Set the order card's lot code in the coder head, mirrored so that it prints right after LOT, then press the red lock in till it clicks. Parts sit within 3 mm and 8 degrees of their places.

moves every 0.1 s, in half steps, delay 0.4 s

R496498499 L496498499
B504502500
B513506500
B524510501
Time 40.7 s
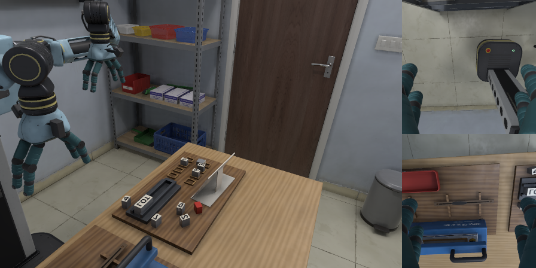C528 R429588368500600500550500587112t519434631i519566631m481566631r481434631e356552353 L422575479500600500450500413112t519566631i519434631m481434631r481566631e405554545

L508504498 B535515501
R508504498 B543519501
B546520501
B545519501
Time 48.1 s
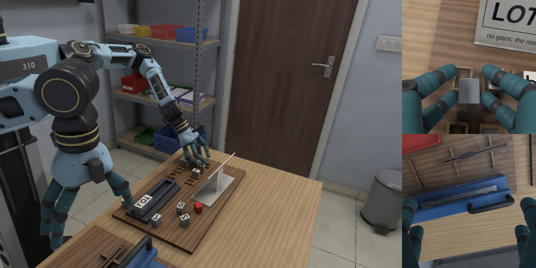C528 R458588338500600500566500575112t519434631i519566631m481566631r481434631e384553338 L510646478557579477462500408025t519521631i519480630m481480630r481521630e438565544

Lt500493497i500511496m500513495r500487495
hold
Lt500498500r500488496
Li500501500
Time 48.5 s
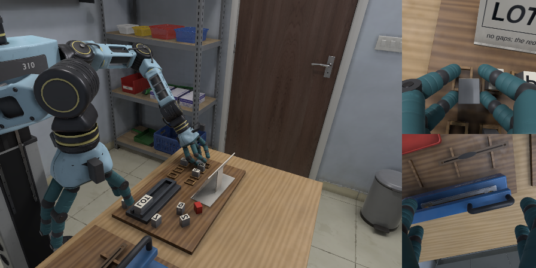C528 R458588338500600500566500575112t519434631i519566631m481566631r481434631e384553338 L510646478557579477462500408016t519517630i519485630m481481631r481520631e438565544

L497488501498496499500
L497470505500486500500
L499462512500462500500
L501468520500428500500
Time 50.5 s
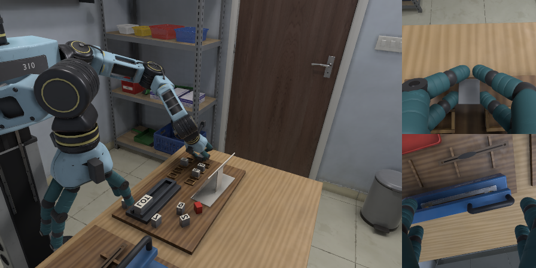C528 R458588338500600500566500575112t519434631i519566631m481566631r481434631e384553338 L510648491530579554587500451003t519512629i519493628m481482631r481519631e453578522

Lr500502500
Li500498500
hold
hold
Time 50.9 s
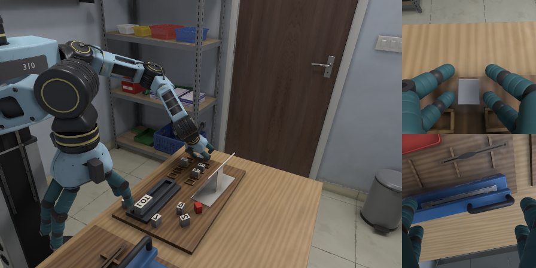C528 R458588338500600500566500575112t519434631i519566631m481566631r481434631e384553338 L510648491530579554587500451035t519526631i519475631m481474631r481526631e454578522

L500498507479500513500
L504500515456498526500
L509504526429498542500
R496498502 L512508529411500551500
L515510532399500555500
L517512528397498554500t500494500i500506500m500507499r500495500
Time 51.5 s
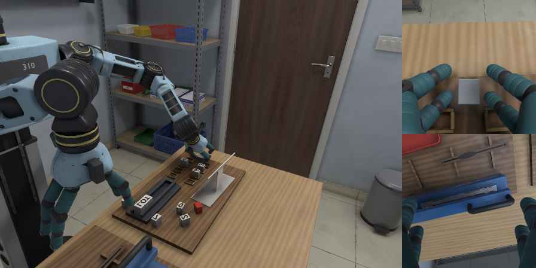C528 R458588338500600500566500575112t519434631i519566631m481566631r481434631e384553338 L510648491529580552587500451038t519527631i519473631m481472631r481527631e453578522

L517510521411498544500t500488500i500512500m500512499r500489500
L513506513428498532500m500511500r500489501
L506502506455498518500t500498499i500504499m500505499r500496499
Lt500496498i500507497m500509497r500492497
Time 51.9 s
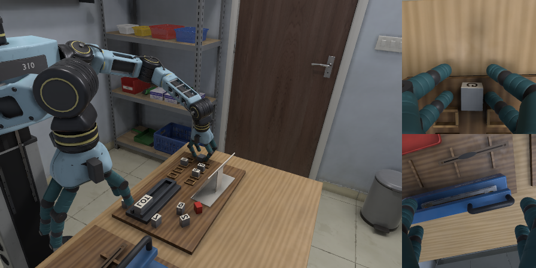C528 R458587338500600500566500575112t519434631i519566631m481566631r481434631e384553338 L510650495503599512587503451038t519527631i519473631m481472631r481527631e449573531

Lt500494497i500510496m500514495r500487495
hold
L497498501500500500500
Lt500499500
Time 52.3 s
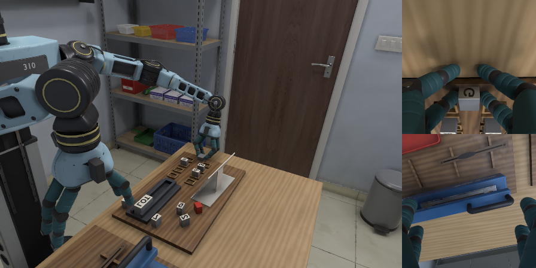C528 R458588338500600500566500575112t519434631i519566631m481566631r481434631e384553338 L513652497482593469587501451018t519517631i519483631m481481632r481520632e450577527

hold
hold
hold
Le497516493
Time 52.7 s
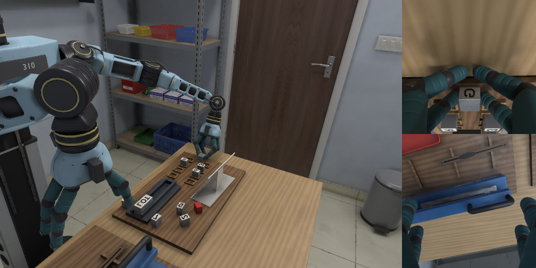C528 R458588338500600500566500575112t519434631i519566631m481566631r481434631e384553338 L513652497481592466587500451004t519511628i519492627m481482631r481520631e451578527

Le495528489
Le492538487
Le493540486
Le492542483
Le493542478
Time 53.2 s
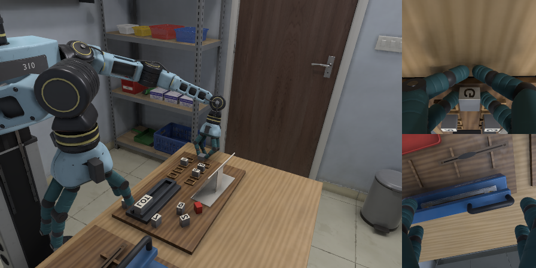C528 R458588338500600500566500575112t519434631i519566631m481566631r481434631e384553338 L513652497481592466587500451003t519511628i519492627m481482631r481520631e451578527

Le493544474
Le494542469
Le494542465
L497494498501502498500e496536466
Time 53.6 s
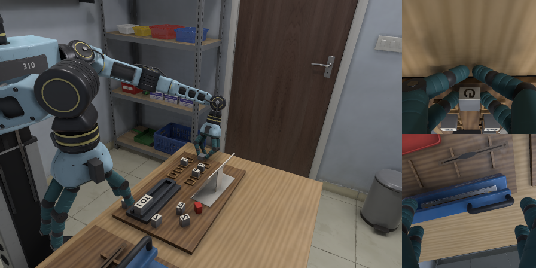C528 R458588338500600500566500575112t519434631i519566631m481566631r481434631e384553338 L513652497481592466587500451003t519511628i519492627m481482631r481520631e449584525

L497474498508508496500
L499446494516522491500
L496418481528546480500
L492402461535572468500
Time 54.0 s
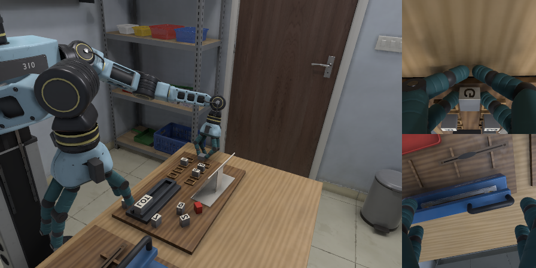C528 R458588338500600500566500575112t519434631i519566631m481566631r481434631e384553338 L513652497481592466587500451003t519511628i519492627m481482631r481520631e447591521

L480420436538594458500
L469446417533608450500e487500523
L458472405527616446500
L452484399516620443500
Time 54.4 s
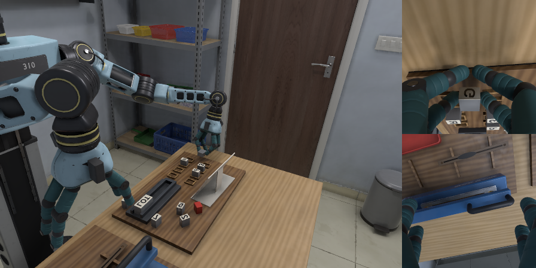C528 R458588338499600500566500575112t519434631i519566631m481566631r481434631e384553338 L513645496482595475581500442003t519511628i519492627m481482631r481520631e447593521

L447490400505620441500
L443492402496620442500
L438494406484620444500e450468572
L438494409475620447500e448454574
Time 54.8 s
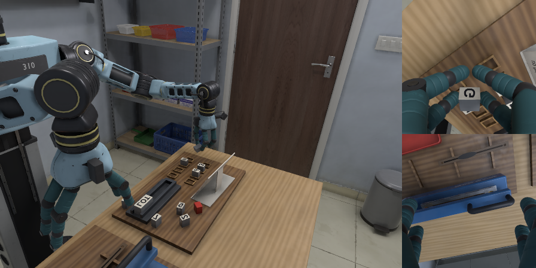C528 R458588338499600500566500575112t519434631i519566631m481566631r481434631e384553338 L510635485503600501537499407003t519511628i519492627m481482631r481520631e444592525

L437498415464620450500e446450570
L439502421454616453500e452448562
L451518441448592456500e455464547
L464532464443566460500e460484531
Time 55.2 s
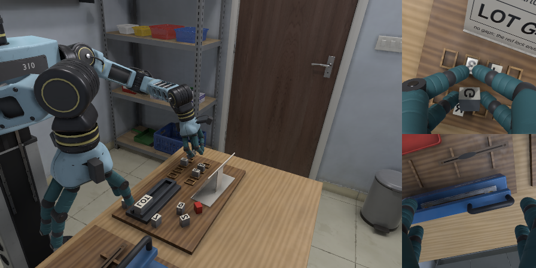C528 R458588338499600500566500575112t519434631i519566631m481566631r481434631e384553338 L503633469534594489470500405002t519511628i519493627m481482631r481520631e438589535

L480544487444540465500e456518516
L492546502451518472500
L501542510461504479500
L502532508
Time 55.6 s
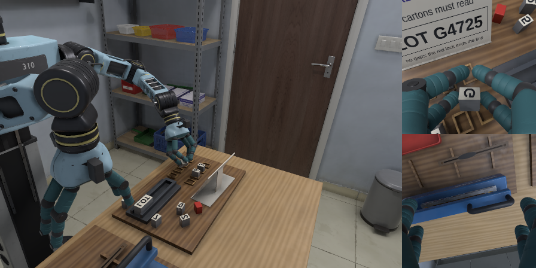C528 R458588338500600500566500575112t519434631i519566631m481566631r481434631e384553338 L493634454536577447418499443002t519511628i519493627m481482631r481520631e430581546

L499520504488498492500
hold
hold
hold
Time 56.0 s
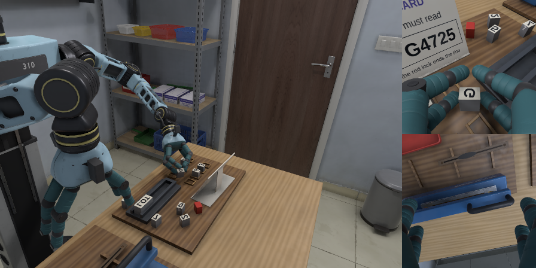C528 R458588338500600500566500575112t519434631i519566631m481566631r481434631e384553338 L491641452535552422409499459002t519511628i519493627m481482631r481520631e421588547

hold
L497500501
Lm500512496r500488496
Lt500504501i500495502m500507498r500493498
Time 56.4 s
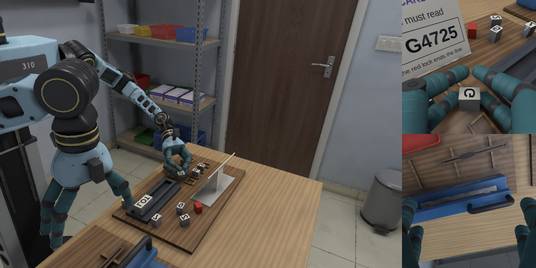C528 R458588338500600500566500575112t519434631i519566631m481566631r481434631e384553338 L491643453537547420409500458002t519511628i519493627m481482631r481520631e416594546

Lt500511502i500487503m500498499r500501499
Lt500515503i500482504m500491501r500507501
Lt500512502i500484503m500491501r500508501
Lm500492501
Lm500496500r500503500
Li500498500
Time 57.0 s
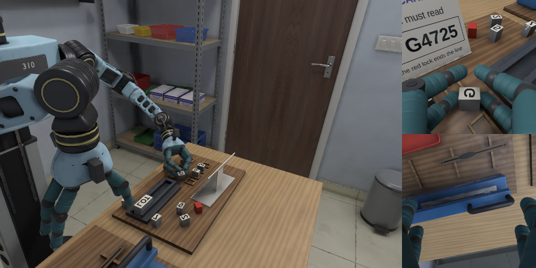C528 R458588338500600500566500575112t519434631i519566631m481566631r481434631e384553338 L491644453537547420409500458011t519515629i519488628m481481631r481520631e416594545

hold
hold
L497500493516500508500m500501500
L498498489535502516500
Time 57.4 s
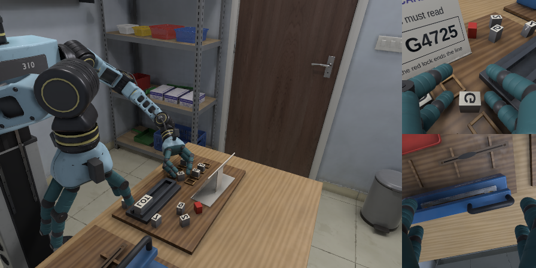C528 R458588338500600500566500575112t519434631i519566631m481566631r481434631e384553338 L491644453537547420409500458038t519527631i519473631m481472631r481527631e416594545

L501500488557502526500
L504500493571498530500
L508500498569494529500
L508496498555494522500
L504494498534498513500
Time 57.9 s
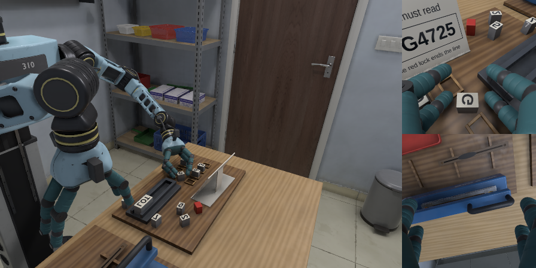C528 R458587338500600500566500575112t519434631i519566631m481566631r481434631e384553338 L491644451534554423409499459038t519527631i519473631m481473631r481527631e423588546

L499496497517500507500
L498498499508500503500
hold
hold
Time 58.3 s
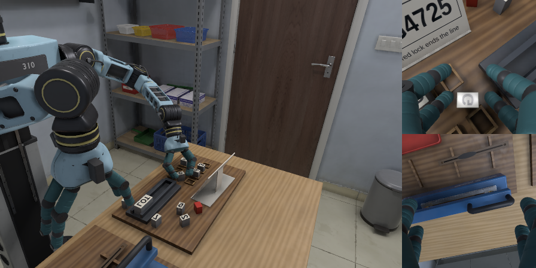C528 R458588338500600500566500575112t519434631i519566631m481566631r481434631e384553338 L491645451524582448409500458038t519527631i519473631m481473631r481527631e434586540

L497498501
Lt500488500i500512500m500512500r500488500
Lt500497499i500505499m500505499r500495499
L496498502t500496500i500504500m500504500r500496500
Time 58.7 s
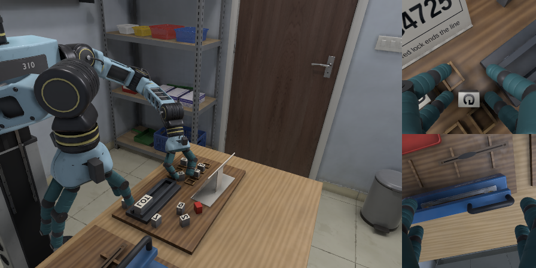C528 R458588338500600500566500575112t519434631i519566631m481566631r481434631e384553338 L492645451521587455409500458038t519527631i519473631m481473631r481527631e436588538

Lt500495500i500505500m500505500r500495500
Lt500496500i500504500r500496500
Lt500495500i500505500m500505500r500495500
Lt500498499i500503499m500505498r500496499
Lt500496498i500507497m500510496r500491497
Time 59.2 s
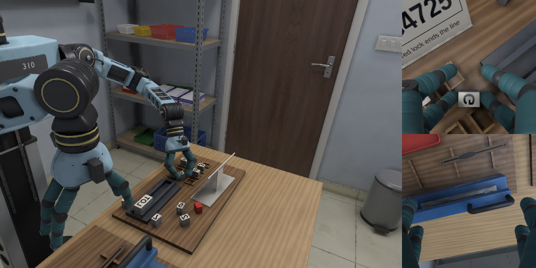C528 R458588338500600500566500575112t519434631i519566631m481566631r481434631e384553338 L492645451521587455409500458027t519521631i519479631m481479631r481521631e436588538

Lt500494497i500511496m500514494r500486495
Li500509496
hold
Li500502499r500487495
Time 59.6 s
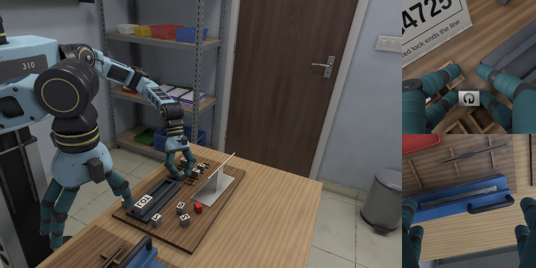C528 R458588338500600500566500575112t519434631i519566631m481566631r481434631e384553338 L492645451521587455409500458016t519516631i519484631m481481632r481520632e436588538

L498494499
L495472497500502500500
L489444488500508500500
L470422458500532500500
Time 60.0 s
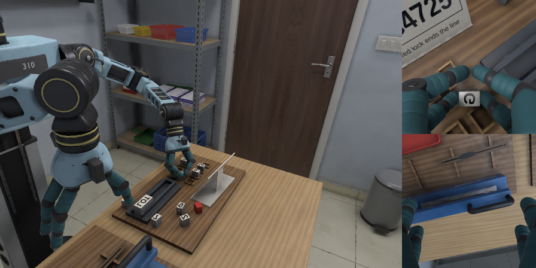C528 R458588338500600500566500575112t519434631i519566631m481566631r481434631e384553338 L492645451521587455409500458001t519510628i519493627m481482631r481519631e436588538

L449416425500558500500
L428436392500584500500
L414462373500600500500
L412486372500602500500
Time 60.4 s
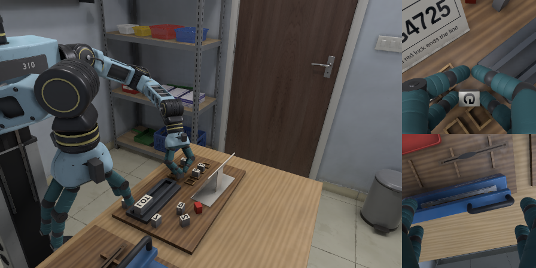C528 R458588338500600500566500575112t519434631i519566631m481566631r481434631e384553338 L491640450520587454408500460000t519510628i519493627m481482631r481519631e436587538

L421498385498592499500
L438508413498570499500
L455514441498550499500
L473512468500528500500
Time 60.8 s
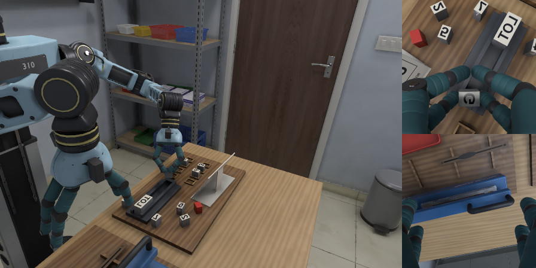C528 R458588338500600500566500575112t519434631i519566631m481566631r481434631e384553338 L479631433498587451400500505000t519510628i519494627m481482631r481519631e442591529

hold
hold
hold
hold
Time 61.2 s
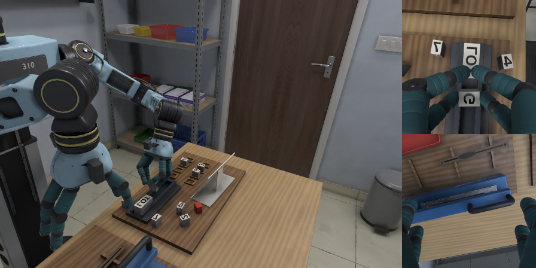C528 R458588338500600500566500575112t519434631i519566631m481566631r481434631e384553338 L469633419479587455410500543000t519510628i519494627m481482631r481519631e448596513

L498508499498502499500e496510492
L497518498
L497524498500502500500
L497522498
L497518498
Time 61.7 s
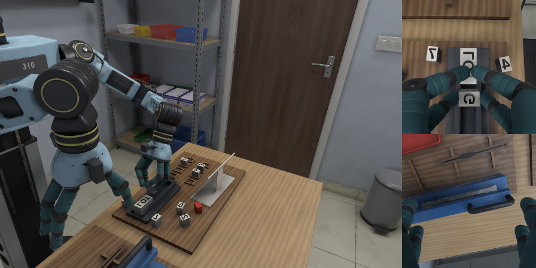C528 R458588338500600500566500575112t519434631i519566631m481566631r481434631e384553338 L468633418477587456411500546000t519510628i519494627m481482631r481519631e448597510

L497514498
L497512498
L497512501
L497508501
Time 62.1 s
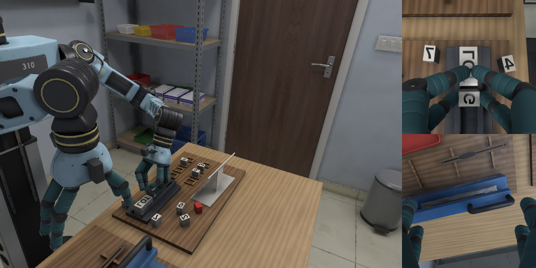C528 R458588338500600500566500575112t519434631i519566631m481566631r481434631e384553338 L468637417477587456412500547000t519510628i519494627m481482631r481519631e447599510

hold
hold
hold
hold
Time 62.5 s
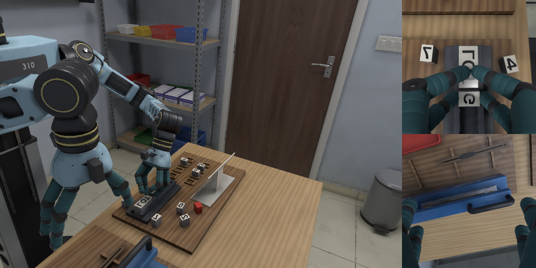C528 R458588338500600500566500575112t519434631i519566631m481566631r481434631e384553338 L468639417477587456412500547000t519510628i519494627m481482631r481519631e447599509

hold
hold
L499500502
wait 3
L497492501
L497488501
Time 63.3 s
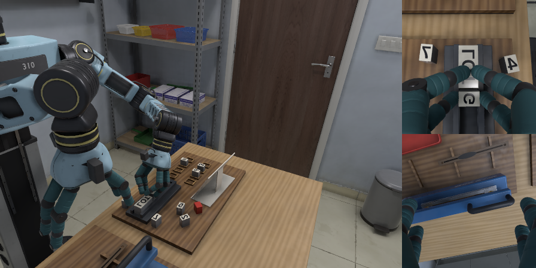C528 R458588338500600500566500575112t519434631i519566631m481566631r481434631e384553338 L468640417477587456412500547000t519510628i519494627m481482631r481519631e447600509

L497484501
L497486501
L497488501
hold
hold
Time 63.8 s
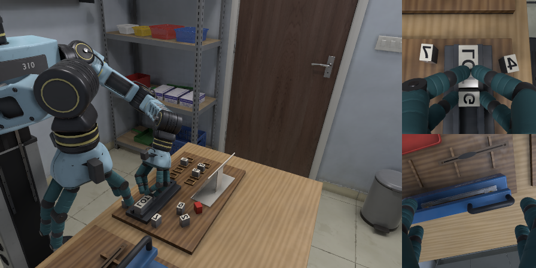C528 R458588338500600500566500575112t519434631i519566631m481566631r481434631e384553338 L468639417477587456412500547000t519510628i519494627m481482631r481519631e447599509

hold
hold
L499500502
L499502502
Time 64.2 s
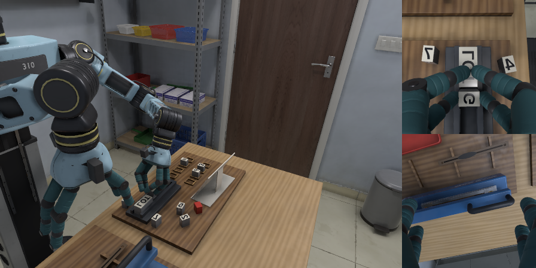C528 R458588338500600500566500575112t519434631i519566631m481566631r481434631e384553338 L468637417477587456412500547000t519510628i519494627m481482631r481519631e447599509

L499506502
L498508499
L498510499
L498510499
hold
L497504501
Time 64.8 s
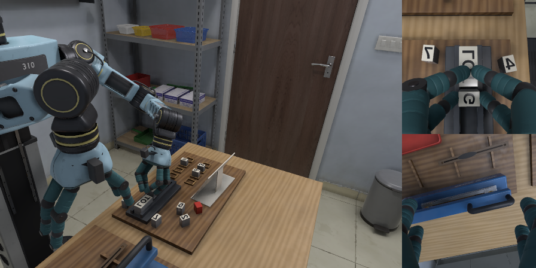C528 R458588338500600500566500575112t519434631i519566631m481566631r481434631e384553338 L468638417477587456412500547000t519510628i519494627m481482631r481519631e447599510

hold
hold
hold
L498502499
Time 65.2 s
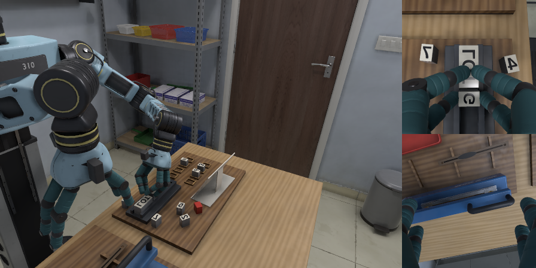C528 R458588338500600500566500575112t519434631i519566631m481566631r481434631e384553338 L468639417477587456412500547000t519510628i519494627m481482631r481519631e447599509

L498506496
L496508495
L496508495
hold
Li500499500
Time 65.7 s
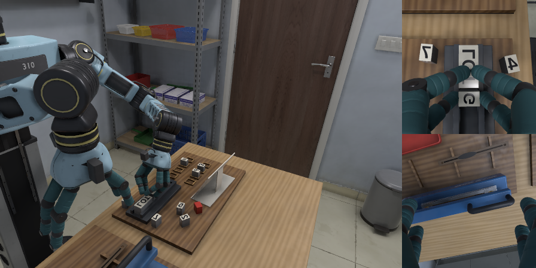C528 R458588338500600500566500575112t519434631i519566631m481566631r481434631e384553338 L468640417477587456412500547000t519510628i519494627m481482631r481519631e447599509

L497502501t500504501i500495502m500508497r500492497
Lt500511502i500487503m500499499r500501499
Lt500515503i500482504m500492500r500507500
Lt500512502i500484503m500491500r500507500
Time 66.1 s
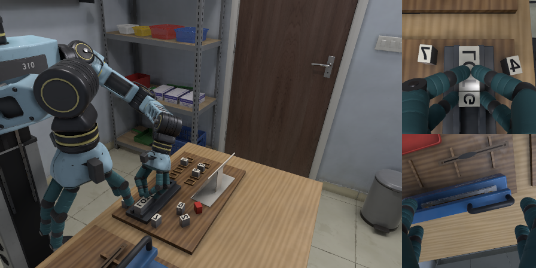C528 R458588338500600500566500575112t519434631i519566631m481566631r481434631e384553338 L468641416477587456412500547000t519510628i519494627m481482631r481519631e447600509

Lt500507501r500507501
L497498501m500497500r500503500
Lr500501500
hold
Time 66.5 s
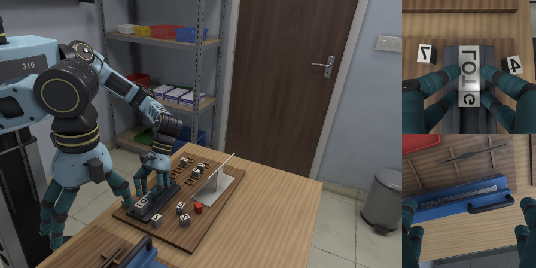C528 R458588338500600500566500575112t519434631i519566631m481566631r481434631e384553338 L468642416477587456412500547025t519522631i519481630m481478631r481523631e447600509

hold
L496476499500496500500t500502500i500498500m500498500r500502500
L493454500500484500500
L484438499500454500500
L473440497500422500500e486502532
L464456496500396500500e474516528
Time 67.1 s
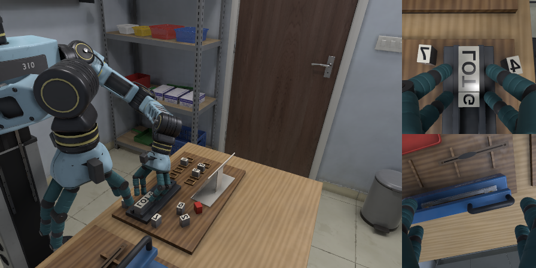C528 R458588338500600500566500575112t519434631i519566631m481566631r481434631e384553338 L468641416477587456412500547037t519526631i519473631m481473631r481527631e447600509

L460474495498380499500e468530512
L460488495498374499500e464544488
L459494497497370501500e463554461
L458498498497370501500e481544439
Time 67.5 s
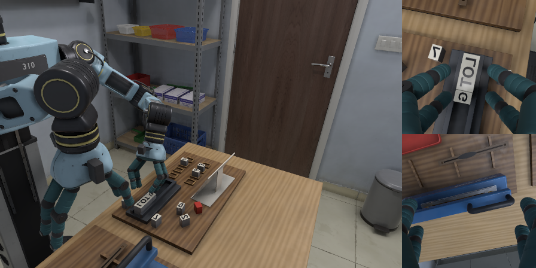C528 R458588338500600500566500575112t519434631i519566631m481566631r481434631e384553338 L466633416490587452402500520040t519528631i519472631m481471631r481528631e446599512

L457502500498370499500e506522422
L458516501499380497500e521504418
L466532501499396497500e528492422
L476546503499428497500e524486446
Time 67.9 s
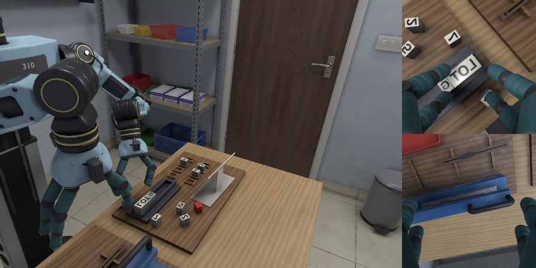C528 R458588338500600500566500575112t519434631i519566631m481566631r481434631e384553338 L460631415524587457412500452041t519528631i519472631m481471631r481529631e441605512

L486548503501458498500e517486471
L492534504e511490488
L496518502500492500500
L498506503
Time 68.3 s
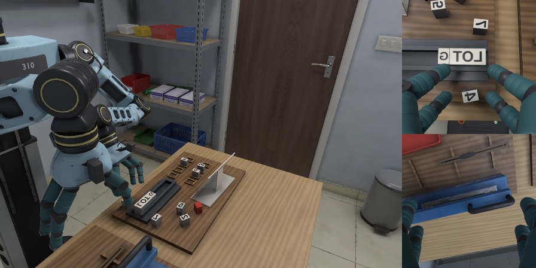C528 R458588338500600500566500575112t519434631i519566631m481566631r481434631e384553338 L454634415545587480460500408041t519528631i519472631m481471631r481529631e442607500

L499502502
hold
hold
L499512502e509492501
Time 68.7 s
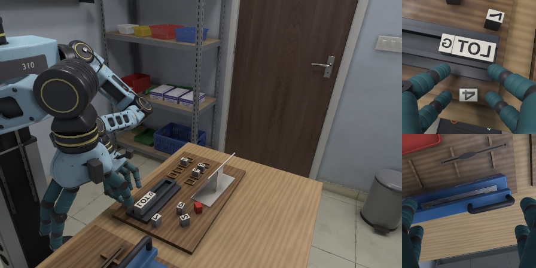C528 R458588338500600500566500575112t519434631i519566631m481566631r481434631e384553338 L453640416548587486472500404041t519528631i519472631m481471631r481529631e444606496

L500522500500502500500t500494500i500506500m500505500r500494500e515486503
L500528500t500488500i500512500m500511500r500488500e516482501
L499524502t500488500i500512500m500511500r500488500e513484502
L499518502t500499500i500502500m500502500r500498500e512486501
L499512502t500496498i500507498m500506498r500494498e510488499
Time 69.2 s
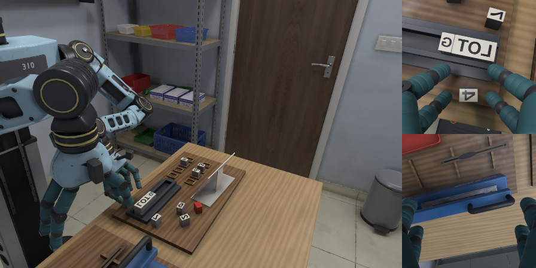C528 R458588338500600500566500575112t519434631i519566631m481566631r481434631e384553338 L453641416548587486472500404040t519528631i519472631m481471631r481529631e444606497

Lt500494497i500510496m500511496r500489496
Lt500492497i500512495m500513496r500487495
Li500508497r500488496
Lt500498500
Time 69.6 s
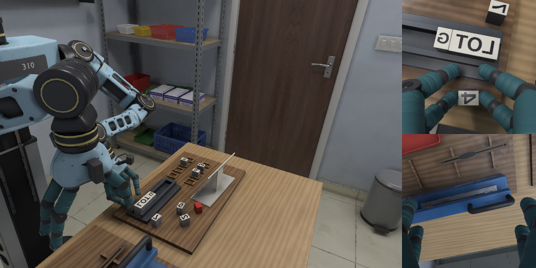C528 R458588338500600500566500575112t519434631i519566631m481566631r481434631e384553338 L453645416548587486472500404021t519519631i519481631m481479631r481520631e447603497

hold
hold
hold
L501478503500498500500e513484494
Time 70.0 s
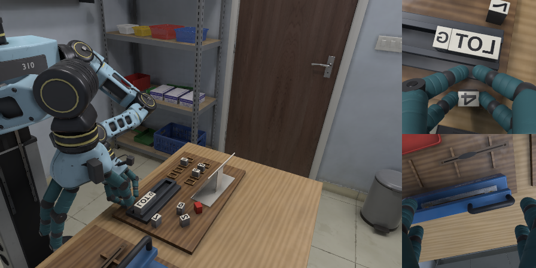C528 R458588338500600500566500575112t519434631i519566631m481566631r481434631e384553338 L453645416548587486472500404002t519511628i519493627m481481630r481518630e448602497

L504452505500490500500e526468486
L518426512500466500500e540450469
L534416520502438501500e545438453
L552432527502408501500e545430443
L562458534502388501500e542422441
L567480537501376498500e537418448
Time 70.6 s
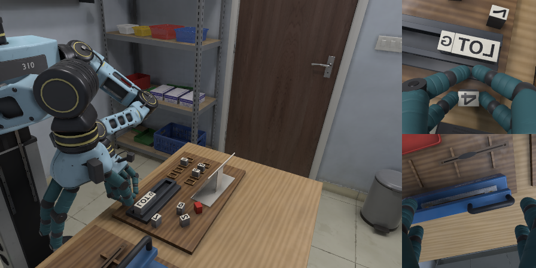C528 R458588338500600500566500575112t519434631i519566631m481566631r481434631e384553338 L454641416548587487475500403001t519511628i519493627m481481630r481518630e449600496

L567490540501374498500e531418453
L562496537501382498500e524426461
L554500531501396498500e517438468
L539508524501420498500e511454473
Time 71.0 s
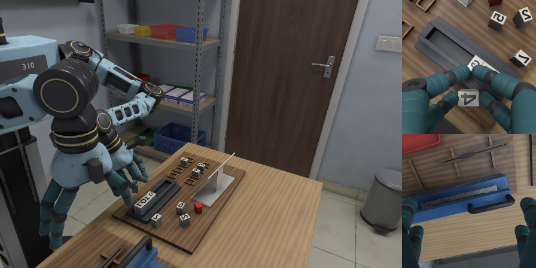C528 R458588338500600500566500575112t519434631i519566631m481566631r481434631e384553338 L462632421547587512525500403001t519511628i519493627m481481630r481518630e456590489

L526512515500444500500e506468480
L513510509500468500500e502482489
L506506506
hold
